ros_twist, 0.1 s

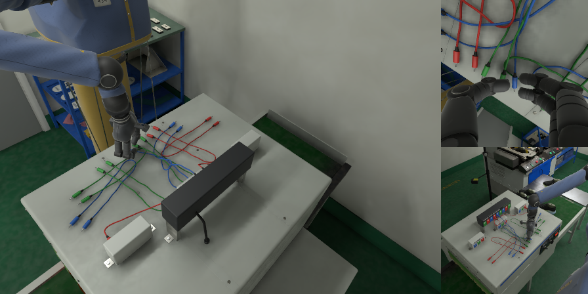R 615 -292 35, -8 14 -99, 51 -85 -16, 15, tips 0 -20 159, 15 17 160, -15 18 160. Base. Camera 1302 -660 887, -40 54 -74, 73 68 9

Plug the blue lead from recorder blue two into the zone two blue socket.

twist: {linear: {x: 0.009, y: -0.001, z: -0.043}, angular: {x: 0.03, y: -0.02, z: 0.04}}
gripper: {position: 0.011}
thumb: {thumb_x: 0.000, thumb_y: -0.031, thumb_z: -0.020}
index: {index_x: 0.000, index_y: -0.005, index_z: -0.020}
middle: {middle_x: 0.000, middle_y: -0.010, middle_z: -0.021}
cmd_vel: {linear: {x: 0.000, y: 0.000}, angular: {z: 0.00}}
